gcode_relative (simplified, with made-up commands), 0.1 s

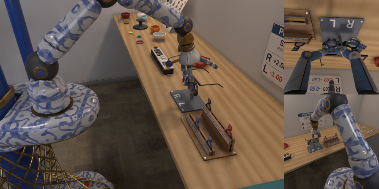R 636 175 144, 25 5 -97, 24 96 11, 81, tips 0 -18 147, 14 10 147, -96 55 128. Camera 438 -776 680, -3 84 -55, 100 2 -2

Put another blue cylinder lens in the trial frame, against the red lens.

G91 G1 X-0.2 Y0.4 Z-2.7 A0.0 B0.0 C0.0 S66.9
